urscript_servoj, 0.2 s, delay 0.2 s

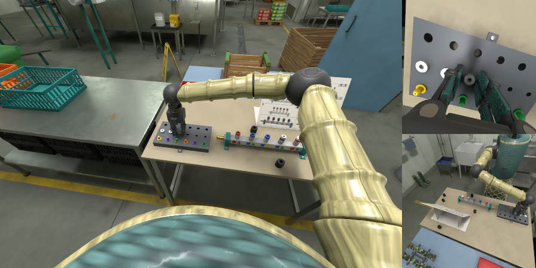R joints 97 7 75 93 96 75 -95, 666 214 20, 0 0 -100, 0 -100 0, 34. Torso joints 642. Base. Camera 128 12 619, 66 10 -74, 15 -99 0
servoj([1.6853, 0.1155, 1.3038, 1.6243, 1.6763, 1.3097, -1.6596])
rq_move(177)
set_torso([0.642])
set_base([0.000, 0.000, 0.0000])

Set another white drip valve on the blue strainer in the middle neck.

rq_move(234)
set_base([0.000, 0.000, -0.0002])
